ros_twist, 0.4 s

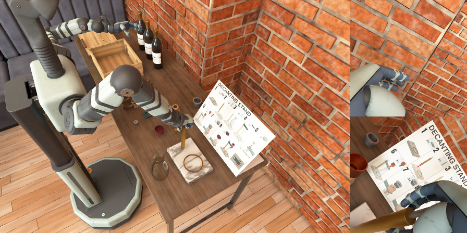R 477 -289 215, 1 -2 -100, 99 17 1, 33, tips 13 16 104, 20 62 105, 6 62 105, -9 34 55. L 484 271 421, 44 -88 -18, -90 -44 -2, 81, tips 13 10 103, 18 -89 104, 3 -89 105, -11 -90 102. Base. Camera 119 -833 1112, 31 54 -78, 88 -48 1

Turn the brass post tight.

right_twist: {linear: {x: -0.002, y: -0.001, z: -0.002}, angular: {x: -0.03, y: 0.01, z: 2.04}}
right_gripper: {position: 0.034}
right_thumb: {thumb_x: 0.000, thumb_y: 0.000, thumb_z: 0.000}
right_index: {index_x: 0.000, index_y: 0.000, index_z: 0.000}
right_middle: {middle_x: 0.000, middle_y: 0.000, middle_z: 0.000}
right_ring: {ring_x: 0.000, ring_y: 0.000, ring_z: 0.000}
left_twist: {linear: {x: 0.000, y: -0.001, z: 0.000}, angular: {x: 0.00, y: 0.00, z: 0.00}}
left_gripper: {position: 0.081}
left_thumb: {thumb_x: 0.000, thumb_y: 0.000, thumb_z: 0.000}
left_index: {index_x: 0.000, index_y: 0.000, index_z: 0.000}
left_middle: {middle_x: 0.000, middle_y: 0.000, middle_z: 0.000}
left_ring: {ring_x: 0.000, ring_y: 0.000, ring_z: 0.000}
cmd_vel: {linear: {x: 0.000, y: 0.000}, angular: {z: 0.000}}
